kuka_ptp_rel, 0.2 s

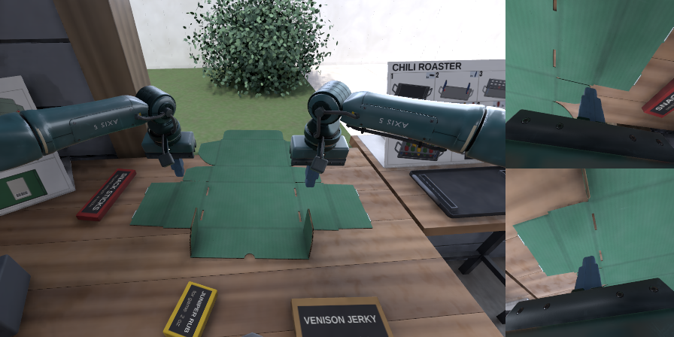R joints 92 29 -95 82 -93 82 -126, 555 -137 69, 13 0 -99, 2 100 0, 0. L joints 91 28 -98 66 -94 74 -141, 623 194 45, 20 0 -98, 0 100 0, 0. Torso joints 367. Base. Camera 116 0 448, 79 0 -61, 0 -100 0

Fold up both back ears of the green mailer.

R: PTP_REL {A1 -1.51, A2 0.68, A3 -0.18, A4 -6.62, A5 -1.68, A6 -3.30, A7 -6.85}
L: PTP_REL {A1 -2.23, A2 -1.53, A3 -0.10, A4 -6.42, A5 -0.65, A6 -2.88, A7 -4.42}
